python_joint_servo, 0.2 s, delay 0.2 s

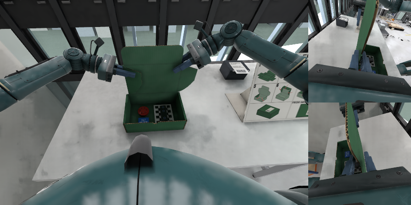R joints 73 48 -67 84 124 -69 -62, 526 -129 222, 1 81 -58, 100 -1 0, 27. L joints 70 40 -75 79 142 -56 -78, 528 46 201, -4 -94 -33, -100 4 -1, 8. Torso joints 369. Base. Head -5 50. Camera 106 -6 512, 64 -6 -77, -9 -100 0
right.servo_j([1.267, 0.830, -1.177, 1.465, 2.166, -1.196, -1.081])
right.gripper.move(0.027)
left.servo_j([1.218, 0.690, -1.310, 1.386, 2.472, -0.981, -1.365])
left.gripper.move(0.008)
torso.move(0.369)
base.move(0.000, 0.000, 0.000)
head.move(-0.086, 0.873)

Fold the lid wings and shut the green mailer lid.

right.servo_j([1.338, 0.922, -1.138, 1.392, 2.243, -1.353, -1.123])
right.gripper.move(0.032)
left.servo_j([1.213, 0.689, -1.312, 1.386, 2.469, -0.973, -1.366])
left.gripper.move(0.000)
